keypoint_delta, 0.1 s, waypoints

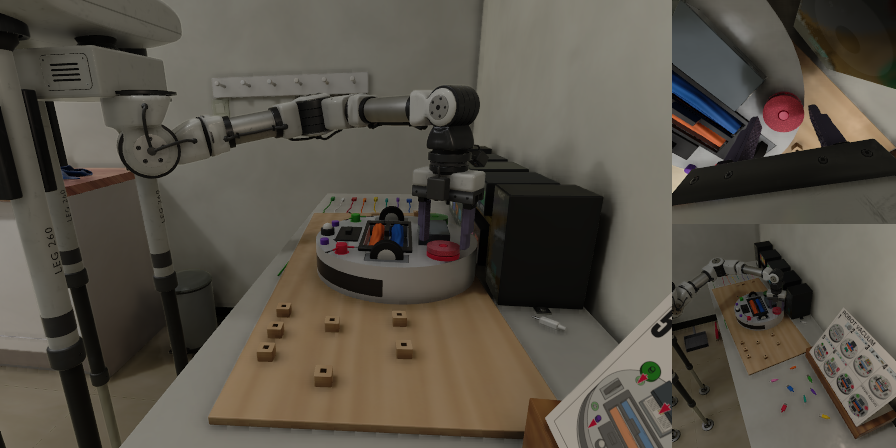R 188 223 639, 0 100 0, 75 0 -66, 66. Base. Camera 339, -1 29 96, 100 2 0

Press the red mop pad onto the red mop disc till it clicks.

R500500500500500500500500500 B500500500
